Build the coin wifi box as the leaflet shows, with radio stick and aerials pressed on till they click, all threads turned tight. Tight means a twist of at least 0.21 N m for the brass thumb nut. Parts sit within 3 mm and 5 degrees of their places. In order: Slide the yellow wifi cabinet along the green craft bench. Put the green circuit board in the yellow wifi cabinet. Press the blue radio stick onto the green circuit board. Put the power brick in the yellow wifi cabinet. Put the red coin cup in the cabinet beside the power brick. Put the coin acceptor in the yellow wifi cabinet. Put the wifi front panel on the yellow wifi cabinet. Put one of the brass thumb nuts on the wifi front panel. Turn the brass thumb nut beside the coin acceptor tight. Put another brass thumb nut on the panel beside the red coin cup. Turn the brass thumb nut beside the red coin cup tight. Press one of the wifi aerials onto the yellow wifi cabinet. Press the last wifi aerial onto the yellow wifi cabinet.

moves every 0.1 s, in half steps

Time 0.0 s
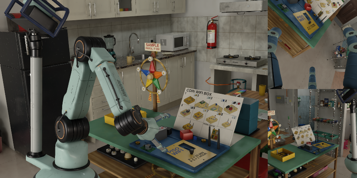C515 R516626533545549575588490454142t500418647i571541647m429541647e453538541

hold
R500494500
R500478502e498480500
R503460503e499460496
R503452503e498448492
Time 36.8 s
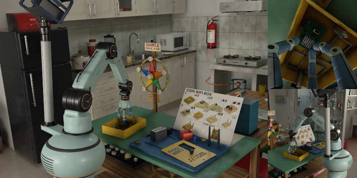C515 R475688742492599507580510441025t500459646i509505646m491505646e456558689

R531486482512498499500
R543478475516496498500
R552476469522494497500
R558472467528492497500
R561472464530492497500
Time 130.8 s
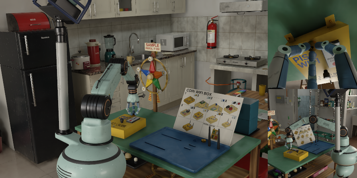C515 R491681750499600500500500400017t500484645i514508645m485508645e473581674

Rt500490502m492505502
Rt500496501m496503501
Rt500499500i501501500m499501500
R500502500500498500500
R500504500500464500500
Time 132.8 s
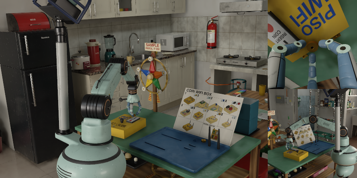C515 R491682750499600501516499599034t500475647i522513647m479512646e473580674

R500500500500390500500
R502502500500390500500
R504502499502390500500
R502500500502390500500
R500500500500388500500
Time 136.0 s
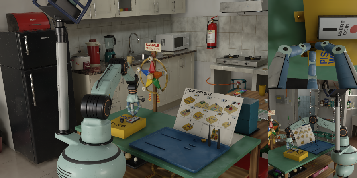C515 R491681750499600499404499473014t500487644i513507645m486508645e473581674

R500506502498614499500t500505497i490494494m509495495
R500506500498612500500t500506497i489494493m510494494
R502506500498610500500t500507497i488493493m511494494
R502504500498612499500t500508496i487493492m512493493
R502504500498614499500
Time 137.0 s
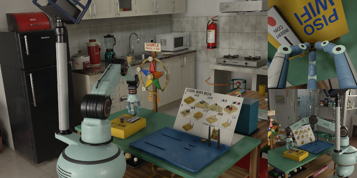C515 R491681750498600499523501597014t500487644i513507645m486508645e473582674

R502504500498612499500
R502504500498612500500
R501504498498612500500
R501504498498612500500
R501504498498612499500
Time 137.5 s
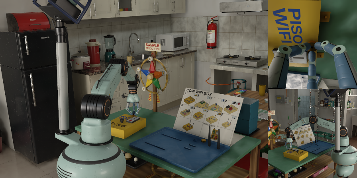C515 R491681750498600500595502530014t500486645i513507645m486507645e473582674

R500504498498614499500
R500504498498612499500
R500504498498612500500
R500504498498610500500
R500504498498614499500
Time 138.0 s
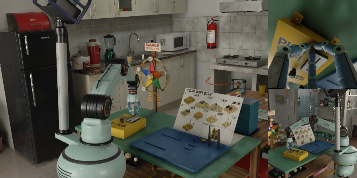C515 R491681750498600500575501433014t500487644i513507645m486507645e473582674

R500504500498614499500
R500504500498612499500
R500504500498608500500
R500504500500576500500
R500504500500532500500
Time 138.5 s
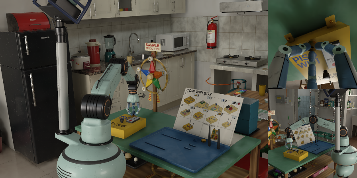C515 R491682750499600500499500400013t500487644i513508645m485507645e473581674

hold
hold
R500500500
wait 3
Ri488493493
Rt500502498i493496496m507497496
Rt500494501i503501500m499502500
Rt500489503i508505502m493505502
Rt500488503i510506502m492506502
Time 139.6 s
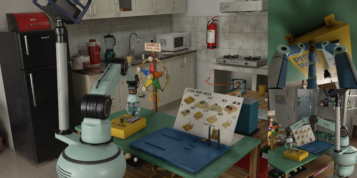C515 R491681750499600500498500400019t500482645i515508645m484509645e473581674

Ri508504502
Rt500497500i503502500m497502500
Ri501500500
R500502500500490500500
R500502500500450500500
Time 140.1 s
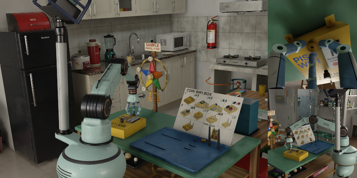C515 R491682750499600500501500400034t500475646i522512646m478513646e473581674

R500502500502410500500
R498502500502392500500
R500500500502390500500
R500500500502388500500
R500500500502390500500
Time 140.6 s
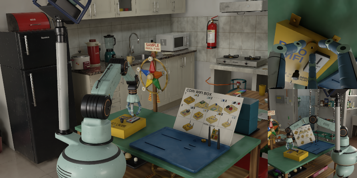C515 R491682750499600500582501442034t500475646i522512646m478513646e473581674

R500500500502388500500
R500500500502388500500
R500500500502390500500m500500501
R500500500502390500500
R500500500502388500500
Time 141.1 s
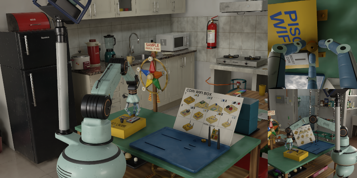C515 R491682750499600501591501540035t500475646i522512646m478513647e473581674

R500500500500388500500
R500500500500390500500
R500500500502390500500
R500500500502388500500
R500500500502390500500
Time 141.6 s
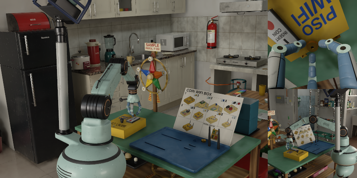C515 R491682750498600501511499599034t500475646i522512646m478513647e473581674

R500500500502390500500
R504502499502390500500
R502502500502390500500
R500500500502390500500
R498500500502390500500
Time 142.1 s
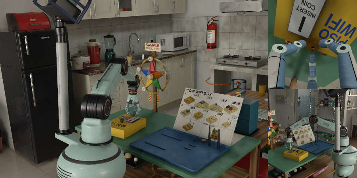C515 R491682750498600501420498560034t500475646i522512646m478513647e473581674

R500500500502390500500
R500500500501388498500
R500500500501390498500
R500500500502388500500
R500502500500390500500
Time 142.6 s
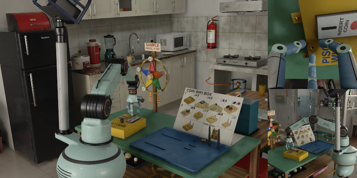C515 R491682750498600500408498462034t500475646i522512646m478513647e473581674

R500500500502390500500
R500500500502400500500
R500500500500440500500
R500500500500478500500
R500500500
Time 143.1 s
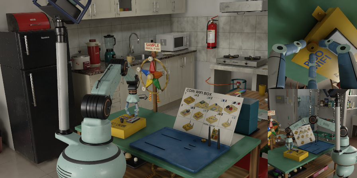C515 R491682750499600499453499412034t500475646i522512646m478513647e473582674

hold
Rt500504500i496498500m505497499
hold
Rt500504500i496498500m505497500
Rt500504500i496498500m504498500
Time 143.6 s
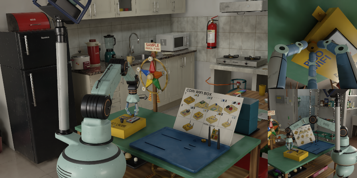C515 R491682750499600500453499412025t500479646i518510646m482510647e473582674

Rt500504500i496498500m504498500
Rt500504500i496498500m500501500
Rt500501500i499499500m502499499
Rt500505498i493496497m508495496
R500502500500512500500i493496496
R500502500500552500500t500506497i493496496m509495496
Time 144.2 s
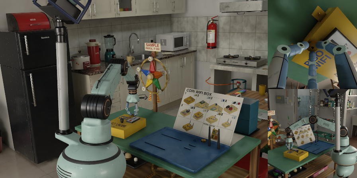C515 R491682750499600500450499414018t500482646i515508646m485509646e473581674

R500502500498590500500i494497497m507496498
R500504502498608500500i494497498m507496498
R500504502498610499500t500502499i493497497m507495496
R502506500498612499500t500503499i491496496m508494496
R502506500498612499500t500504499m509494495
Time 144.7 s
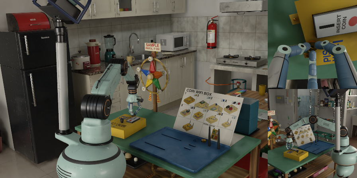C515 R491681750499600500401499489014t500486644i514507645m487508646e473581674

R502506500498612500500t500505498i489495495m510493494
R502506500498612500500t500506498i488495494m511493494
R502506500498614499500t500506497i487494493m512492493
R502506500498612499500t500507496i486493492m514492492
R502506500498612500500t500508496i485493492m515491492
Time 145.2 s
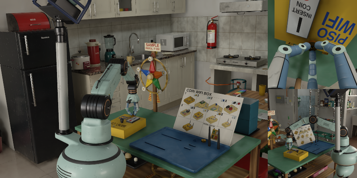C515 R491681750499600500441500581014t500486645i514507646m487508646e473581674

R502506500498610500500
R502506500498612500500
R501506498498610499500
R501506498498612499500
R501506498498612500500
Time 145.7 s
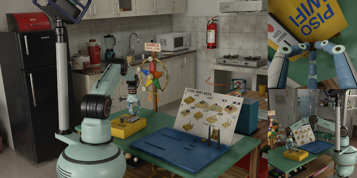C515 R491681750499600500538500592014t500486645i514506646m487508646e473581674

R501506498498614500500
R500506498498612500500
R500506498498612500500
R500506498498612500500
R500506500498610500500
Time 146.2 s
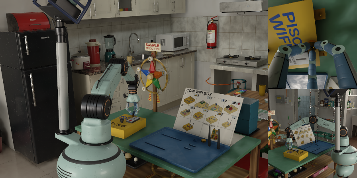C515 R491681750499600500599501514013t500486645i514506646m487507646e473581674

R500506500498614500500
R498506500498612500500
R498506500498612500500
R498506500498610500500
R498506500498612500500
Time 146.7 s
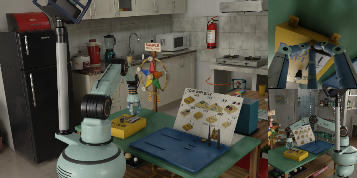C515 R491681750499600499562500421013t500486645i513506645m486507646e473582674

R498506500498612500500
R500506502498600500500
R500506502500560500500
R500506502500522500500
hold
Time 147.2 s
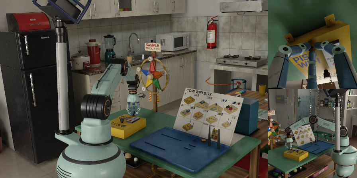C515 R491681750498600500498500400013t500486645i513507645m486507646e473582674

hold
R500502502
hold
hold
hold
R500500500
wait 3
Rm515492491
Rt500506497i489494494m512494493
Rt500498500i498500498m503499497
Rt500491502i507504501m494504500
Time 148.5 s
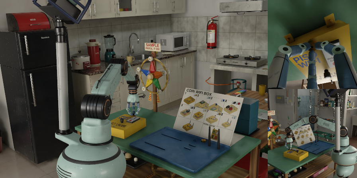C515 R491681750498600499498499400013t500486645i513507645m486507646e473581674

Rt500489502i509506501m492506501
Rt500488502i509506502m491506502
Rt500495501i505503501m495503501
Rt500499500
R500500500500498500500
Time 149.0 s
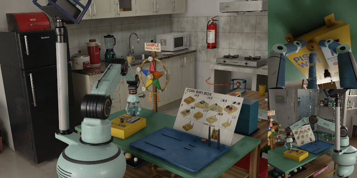C515 R491681750498600500498500400035t500474647i522512647m478513647e473581674

R500502500500466500500
R500506500502424500500
R500506500502398500500
R500502500502390500500
R500500500502388501500
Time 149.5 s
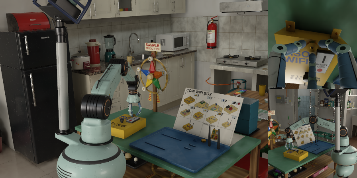C515 R491682750499600500562500421035t500475647i522512647m478513647e473582674

R500500500502390501500
R500500500502388501500
R500502500502388501500m501503500
R502502500502390501500
R502502500502390500500m499503501
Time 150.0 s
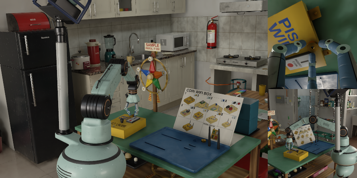C515 R491682750498600500599502513033t500475647i522512647m479512646e473582674

R500500500502390500500
R498500500502390501500m499500500
R500500502502388501500
R502500500502390501500
R500500500502390501500
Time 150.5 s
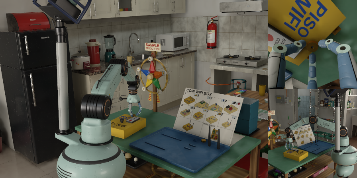C515 R491682750497600500539501592034t500475647i522512647m478513646e473582674

R500500500502390500500
R500500500502390500500
R502502500502390500500
R504502499502390501500t500497501
R500502500502390501500
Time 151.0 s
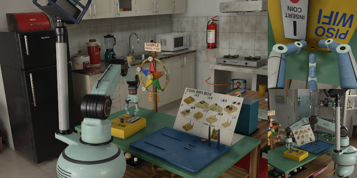C515 R491682750498600499441499581034t500476646i522512647m478513646e473582674

R500502500502390500500
R500500500502388500500
R500500500502388501500
R500500500502388501500
R500500500502390500500
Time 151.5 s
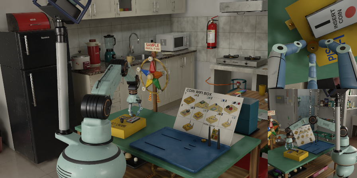C515 R491682750498600499401498490034t500475647i522512647m478513646e473583675

R498500500502390500500
R498500500502390501500
R502500500502390501500
R504500499502422500500
R502502500502466500500i503499501
